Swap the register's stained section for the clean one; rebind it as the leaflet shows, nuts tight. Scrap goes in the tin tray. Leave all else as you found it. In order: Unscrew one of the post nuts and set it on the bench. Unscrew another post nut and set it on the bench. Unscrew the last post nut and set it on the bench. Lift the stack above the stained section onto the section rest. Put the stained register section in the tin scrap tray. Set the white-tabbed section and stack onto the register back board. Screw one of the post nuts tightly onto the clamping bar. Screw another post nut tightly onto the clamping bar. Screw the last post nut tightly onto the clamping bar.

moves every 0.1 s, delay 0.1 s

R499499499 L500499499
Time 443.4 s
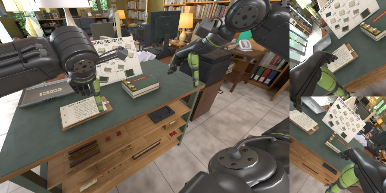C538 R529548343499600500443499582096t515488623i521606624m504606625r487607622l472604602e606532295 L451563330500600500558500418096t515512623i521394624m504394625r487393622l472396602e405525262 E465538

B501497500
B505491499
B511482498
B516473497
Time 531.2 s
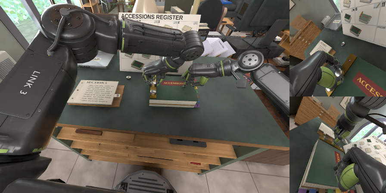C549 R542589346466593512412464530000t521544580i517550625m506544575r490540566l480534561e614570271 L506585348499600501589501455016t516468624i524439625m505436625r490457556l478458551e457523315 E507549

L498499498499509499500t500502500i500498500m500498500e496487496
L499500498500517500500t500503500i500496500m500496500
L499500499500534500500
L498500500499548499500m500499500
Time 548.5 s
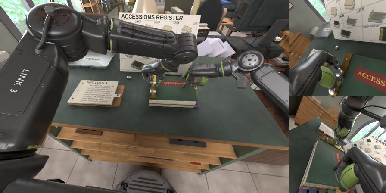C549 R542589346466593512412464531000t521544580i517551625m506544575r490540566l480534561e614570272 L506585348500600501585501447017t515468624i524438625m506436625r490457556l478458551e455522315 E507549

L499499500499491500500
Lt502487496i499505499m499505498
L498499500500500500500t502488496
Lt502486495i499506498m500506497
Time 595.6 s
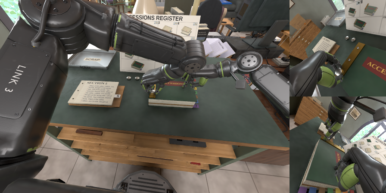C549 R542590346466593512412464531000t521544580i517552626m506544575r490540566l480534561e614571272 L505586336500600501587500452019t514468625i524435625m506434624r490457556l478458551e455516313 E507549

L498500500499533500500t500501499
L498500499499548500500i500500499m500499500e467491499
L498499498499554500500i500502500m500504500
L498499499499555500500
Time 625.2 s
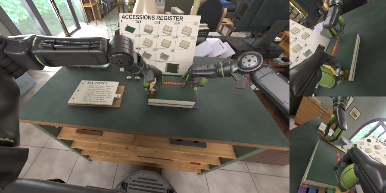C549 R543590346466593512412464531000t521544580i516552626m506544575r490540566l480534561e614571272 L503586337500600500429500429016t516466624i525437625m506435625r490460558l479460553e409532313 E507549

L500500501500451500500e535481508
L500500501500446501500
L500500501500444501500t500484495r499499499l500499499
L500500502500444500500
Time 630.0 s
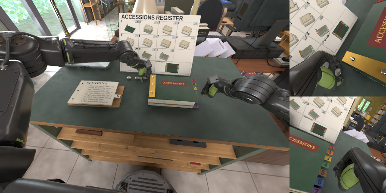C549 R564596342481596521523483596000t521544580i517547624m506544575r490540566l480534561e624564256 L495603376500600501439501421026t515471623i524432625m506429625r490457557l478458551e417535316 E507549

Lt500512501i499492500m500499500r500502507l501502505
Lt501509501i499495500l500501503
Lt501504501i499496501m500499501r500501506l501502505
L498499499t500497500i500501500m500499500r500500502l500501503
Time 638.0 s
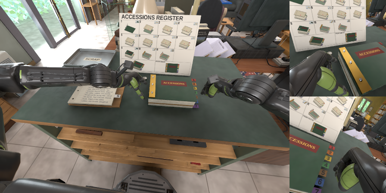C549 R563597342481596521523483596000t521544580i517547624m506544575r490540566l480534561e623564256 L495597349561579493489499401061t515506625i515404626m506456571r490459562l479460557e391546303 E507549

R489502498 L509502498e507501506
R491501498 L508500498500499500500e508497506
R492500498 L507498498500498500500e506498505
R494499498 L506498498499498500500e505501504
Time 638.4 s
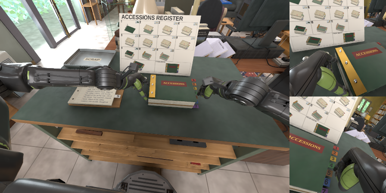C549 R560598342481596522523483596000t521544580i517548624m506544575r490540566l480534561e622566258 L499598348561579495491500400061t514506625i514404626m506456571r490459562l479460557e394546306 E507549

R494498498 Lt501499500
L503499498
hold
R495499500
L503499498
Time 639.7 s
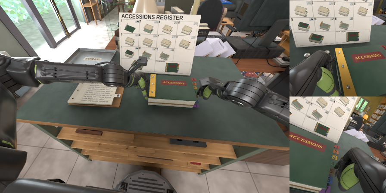C549 R559597340483596522526483595000t521544580i516556627m506544575r490540566l480534561e622566260 L502596348559581496504492400061t495505621i511402625m506456570r490459562l479460557e400544310 E507549

L513499495500501497500
hold
hold
R484496499 L513496495500501497500
R484493499 L514492495499500497500
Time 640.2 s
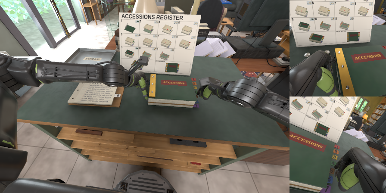C549 R559597340483596522526483595000t521544580i516557627m506544575r490540566l480534561e622566260 L502595348559581496505492400060t494504621i511402625m506456570r490459562l479460557e400544310 E507549

R484489498 L514487495499500497500
R484487497 L513483494
R484484497 L513480494
R484482497 L513479494
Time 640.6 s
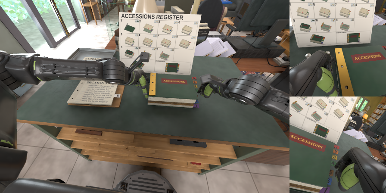C549 R559593340483596522526483595000t521544580i515558627m506544575r490540566l480534561e621565260 L502592348559581496507490401059t492502621i511400625m506456570r490459562l479460557e400541309 E507549

R484482497 L513479494e507490503
R485482498 L513480494e508489503
R485482498 L513480495
R485483498 L512481495
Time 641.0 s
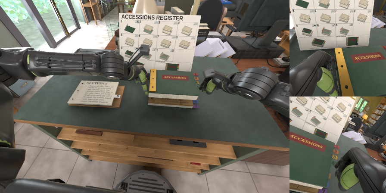C549 R559587340483596522526483595000t521544580i515559627m506544575r490540566l480534561e621563261 L502586348559581496507490401059t492502621i510400625m506456570r490459562l479460557e400538308 E507549

R485483498 L512479495
R485484498 L512481495
R485489498 L512486495
R484494498
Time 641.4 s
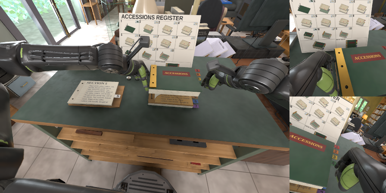C549 R559582340483596522526483595000t521544580i515559627m506544575r490540566l480534561e621561263 L502581348559581496507490401059t492502621i511400625m506456570r490459562l479460557e400535308 E507549

L512494495
hold
R483497498 L511495495
R475497498 L502495495501501497500
R465497498 L492494494
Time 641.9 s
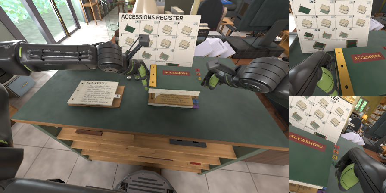C549 R557582340483596522526483595000t521544580i515559627m506544575r490540566l480534561e620561264 L500581348559581496507490401059t492502621i511400625m506456570r490459562l479460557e398536307 E507549

R458496497e485501527 L485494494
R455496497 L481494495
R454497497501495501500 L480495495e481502484
R452497497 L478495495e479502481
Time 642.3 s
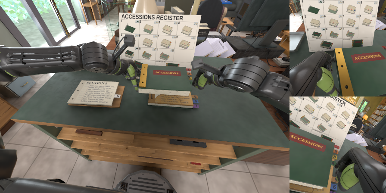C549 R545582340483596522526483595000t521544580i515559627m506544575r490540566l480534561e614562275 L488580347559581496507490401059t492502621i511400625m506456570r490459562l479460557e389537299 E507549

R452497497 L478495495e479504480
R452497497 L478495495e482504480
R452497497 L478495495
R453496497 L479495494501501497500
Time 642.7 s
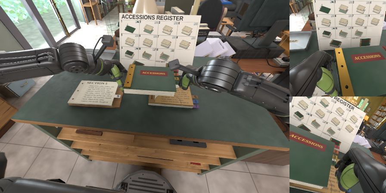C549 R530582340483596521525483595000t521544580i515559627m506544575r490540566l480534561e603563287 L473581347559581496507490401059t492502621i510400625m506456570r490459562l479460557e378539288 E507549

R453496497 L479494494
R453496497 L479495495
R453497497502495502500 L479495496
R453497497 L480495495
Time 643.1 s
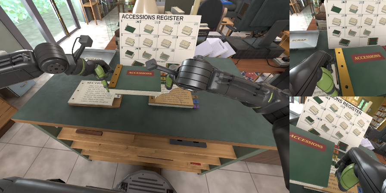C549 R517582340483596521525483595000t521544580i515559627m506544575r490540566l480534561e593563294 L460581347559581497508490401059t492502621i510399625m506456570r490459562l479460557e373542279 E507549

R453496497e463496519 L480495495
R453496496e463496517 L480495495
R454496496e464493515 L481495495
R453496496e465483514 L481496496501501497500
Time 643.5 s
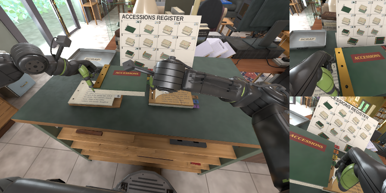C549 R501583340484596522525482595000t521544580i515559627m506544575r490540566l480534561e577561303 L444581346559581497508490401059t492501621i510399625m506456570r490459562l479460557e367546266 E507549

R453495496e466475512 L480496496
R453496496e465478510 L480495496e495506482
R454496496e462489508 L481495496502502497500
R454497495e460495506 L481497496
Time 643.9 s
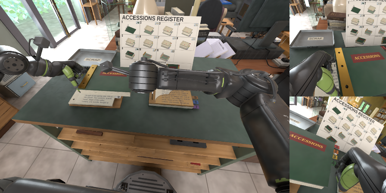C549 R486583340484596522524482595000t521544580i515559627m506544575r490540566l480534561e564553307 L429581346559580498509491401059t492501621i510399624m506456570r490459562l479460557e364549257 E507549

R454494496e461492504 L481495496
R455497496501495503500e464484502 L483497496e499502494
R459500495e468480500 L487500497e499503492
R465504495e473485499 L493505496e500503493
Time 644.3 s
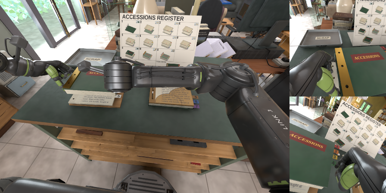C549 R472583340484596522524482595000t521544580i515559627m506544575r490540566l480534561e552548308 L415581346560580498509491401059t492501621i510399624m506456570r490459562l479460557e364551251 E507549

R474509495e480496499 L502510496e501502496
R482512496e487505500 L510513497e500502499
R486513496501496503500e492509500 L514514498
R487512495e492509500 L515512498
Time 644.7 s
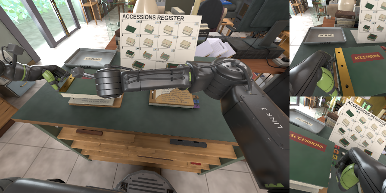C549 R469590340483596522524482595000t521544580i515559627m506544575r490540566l480534561e548548308 L412588346559580498509491401059t492501621i510398624m506456570r490459562l479460557e364552249 E507549

R487506495e492505500 L515506497
hold
hold
hold
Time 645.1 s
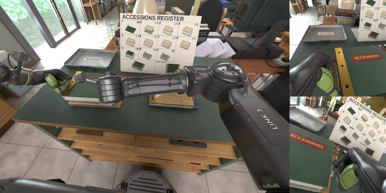C549 R468593340483596523524482595000t521544580i515559627m506544575r490540566l480534561e548550308 L411591346559580498509491401059t492501621i510398624m506456570r490459562l479460557e364552249 E507549

R488498494500496502500 L517500498500502497500
R488501494500497501500 L517504498500502496500
R488503494 L516506498500502496500
R488502495500497502500 L516505498500503496500
R488500495 L516502498
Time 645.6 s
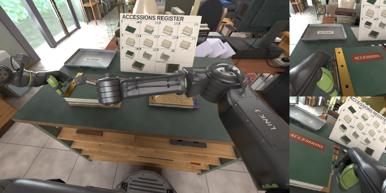C549 R469595340485596522524482595000t521544580i515559627m506544575r490540566l480534561e547551308 L412594346561580497508490401059t492501621i510399624m506456570r490459562l479460557e364552249 E507549

R488497495500496502500
hold
hold
R489496497 L517496497500501497500
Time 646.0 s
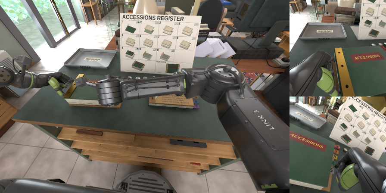C549 R469596339486597522524482595000t521544580i515559627m506544575r490540566l480534561e547551308 L412595346561579497507490401059t492501621i510399624m506456570r490459562l479460557e364552250 E507549

R489497498501495503500 L517497498500500497500
R489498498 L517498498
R488499497 L516498498
L516498497
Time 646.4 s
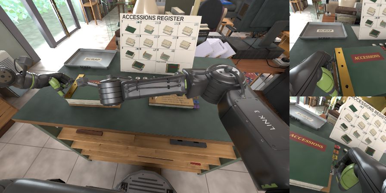C549 R469597340485596522523482596000t521544580i515559627m506544575r490540566l480534561e548552308 L412596346561579497509490401059t492501621i510399624m506456570r490459562l479460557e364552250 E507549

R487498495 L516499497
hold
hold
R489498497 L513499498501503498500
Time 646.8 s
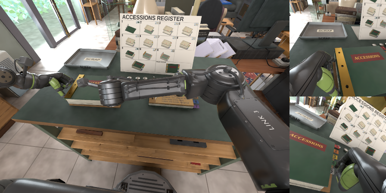C549 R469597340485596522523482595000t521544580i515559627m506544575r490540566l480534561e548552308 L412596346561579497509490401059t492501621i510399624m506456570r490459562l479460557e364552250 E507549

R491498498500497502500 L510499498502504498500
R493498498 L508500499503505497500
R494498499 L505500499503504498500
R495498500500498501500 L504500499503504499500
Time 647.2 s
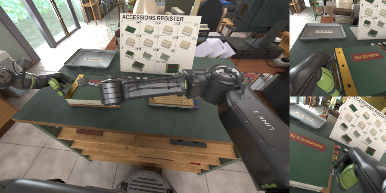C549 R469597341485596522523482596000t521544580i516556627m506544575r490540566l480534561e548552308 L411596347561579497504493400061t499504623i511401625m506456570r490459562l479460557e364552250 E507549

R497498500 L502500499503504499500
R498498500 L501500499502503498500
R499499500500499501500 L499499499502503499500
R500499500500500500500 L498499500503503499500
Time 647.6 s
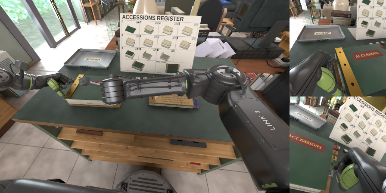C549 R470597342485596522523482596000t521544580i517551626m506544575r490540566l480534561e549552308 L409597347562579497499497400062t508506624i513402626m506456570r490459562l479460557e364552250 E507549

R502499501 L497499500503503500500
R503499501500500500500 L495500500502503500500
R504499501 L494500500502503500500
hold
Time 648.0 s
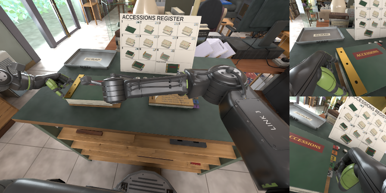C549 R471597343485596522523482596000t521544580i517547624m506544575r490540566l480534561e549552308 L407597347562579496494500400061t515506625i515403626m506456570r490459562l479460557e364552251 E507549

hold
Lt500496500i500499499m500500504r500501504l500501503
hold
Li500500499
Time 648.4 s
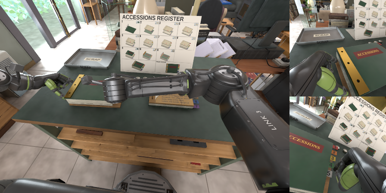C549 R471597343485596522523482596000t521544580i517547624m506544575r490540566l480534561e550552308 L407597347562579496494500400057t515502625i515403626m506456574r490460565l478461559e364552251 E507549

hold
R504495499 L498495498
R508490499 L494489497t500501500i500499500
R510481499 L492480497t500503500i500498500
